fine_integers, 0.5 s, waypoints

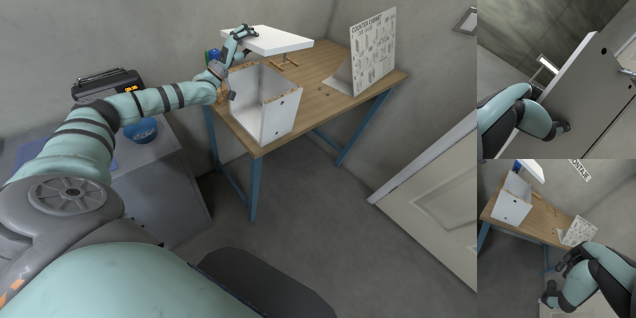R 442 -221 382, 0 0 -100, 91 42 0, 9, tips 14 24 90, 15 55 91, 5 37 62. L 625 289 346, 87 -48 4, 4 -2 -100, 10, tips 13 -28 104, 18 -51 105, 3 -50 105. Base. Head 29 50. Camera 89 38 563, 52 31 -80, 48 -88 -3
44237,-22079,38213,-16849,-26511,34,942,1449,2375,9014,1466,5467,9148,545,3688,6242,62532,28907,34590,-9012,15306,-15992,977,1310,-2785,10403,1826,-5068,10511,285,-4977,10452,0,0,0,5038,8715

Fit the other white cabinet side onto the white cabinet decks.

44138,-22090,38252,-16853,-26518,23,917,1413,2398,8988,1465,5471,9143,544,3689,6253,64858,28681,30142,-9005,15238,-15923,0,1635,-5880,8903,1644,-2971,9502,384,-3943,9934,-9,2,-1,5055,8699
